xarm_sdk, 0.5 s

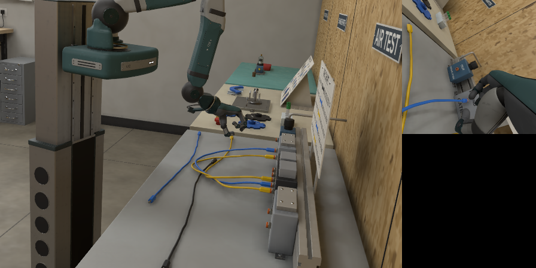R 423 297 104, 47 8 -88, 50 80 34, 14, tips 18 27 106, 17 67 108, 6 44 74. Base. Camera 978 -1271 582, -39 88 -28, 90 43 9
arm.set_servo_cartesian([423.1, 296.9, 104.4, 159.2, 19.5, 141.0])
arm.set_gripper_position(121)
arm.move_thumb(17.6, 26.7, 106.1)
arm.move_index(17.2, 67.0, 108.0)
arm.move_middle(6.1, 43.6, 74.1)
base.move(0.0, 0.0, 0.0)

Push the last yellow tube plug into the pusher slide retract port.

arm.set_servo_cartesian([377.2, 359.5, 98.1, 155.5, -0.9, 136.2])
arm.set_gripper_position(116)
arm.move_thumb(17.7, 26.0, 106.0)
arm.move_index(17.2, 67.3, 107.7)
arm.move_middle(6.0, 43.7, 74.3)
